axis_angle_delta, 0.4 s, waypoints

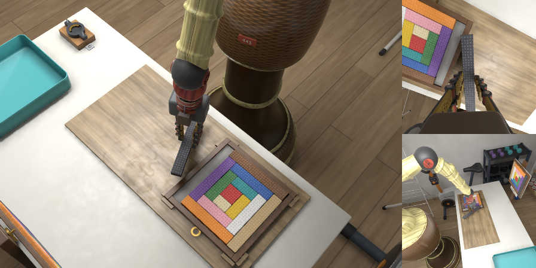R 567 -22 92, 0 -1 -100, 15 -99 1, 28. Base. Camera 1104 232 1093, -48 -19 -86, -42 91 3

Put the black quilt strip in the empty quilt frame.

position: 2.8 4.6 -1.0; rotation: 0.02 -0.01 -1.00 16.7; gripper: 2.1
base: 0.0 0.1 0.0
